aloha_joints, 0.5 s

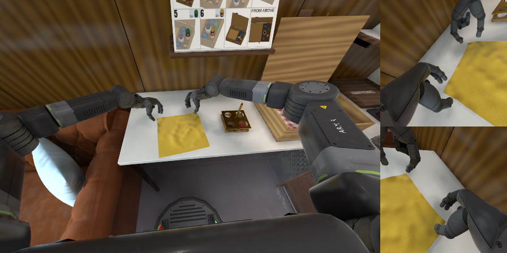R joints 86 27 -103 72 86 -36 19, 604 -68 65, -8 12 -99, 85 52 0, 44, tips 15 17 124, 24 76 126, 6 77 125, -10 40 66, -22 39 59. L joints 82 39 -97 84 79 -39 20, 571 127 65, -7 -12 -99, -86 52 0, 45, tips 15 -17 124, 24 -77 126, 6 -77 126, -10 -41 66, -21 -39 59. Torso joints 301. Base. Camera 86 -7 584, 60 -6 -80, -9 -100 0
[1.430, 0.681, -1.687, 1.459, 1.384, -0.674, 0.347, 0.46, 0.015, -0.017, 0.124, 0.024, -0.077, 0.126, 0.006, -0.077, 0.126, -0.010, -0.041, 0.066, -0.021, -0.039, 0.059, 1.497, 0.467, -1.794, 1.253, 1.499, -0.625, 0.339, 0.46, 0.015, 0.017, 0.124, 0.024, 0.076, 0.126, 0.006, 0.077, 0.125, -0.010, 0.040, 0.066, -0.022, 0.039, 0.059, 0.301, 0.000, 0.000, 0.000]

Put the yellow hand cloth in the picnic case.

[1.418, 0.722, -1.698, 1.659, 1.473, -0.685, 0.030, 0.47, 0.015, -0.017, 0.124, 0.023, -0.077, 0.126, 0.006, -0.077, 0.126, -0.010, -0.041, 0.066, -0.021, -0.039, 0.059, 1.426, 0.325, -1.670, 1.088, 1.728, -0.733, -0.248, 0.47, 0.015, 0.017, 0.124, 0.024, 0.077, 0.126, 0.006, 0.077, 0.125, -0.010, 0.040, 0.066, -0.021, 0.039, 0.059, 0.300, 0.000, 0.000, 0.000]
